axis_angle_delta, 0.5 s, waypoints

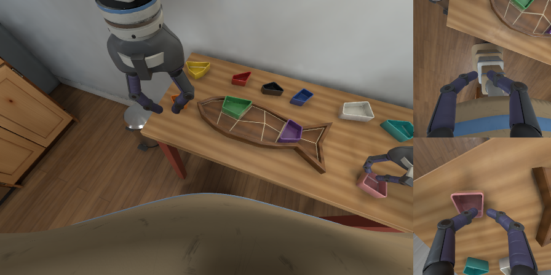R 216 -536 925, -3 -4 -100, 72 69 -5, 15, tips 0 -16 146, 0 16 147. L 273 73 1194, 0 0 -100, 0 -100 0, 16, tips 0 17 146, 0 -16 147. Base. Head 0 63. Camera 79 -3 1451, 45 0 -89, 0 -100 0

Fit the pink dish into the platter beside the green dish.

right position: -0.1 -0.1 -2.1; rotation: 0.15 0.03 -0.99 0.5; gripper: 1.4; thumb: 0.0 0.3 0.0; index: 0.0 -0.2 0.0
left position: 0.0 0.0 0.0; rotation: -0.08 1.00 0.05 0.1; gripper: 1.6; index: 0.0 0.0 0.0
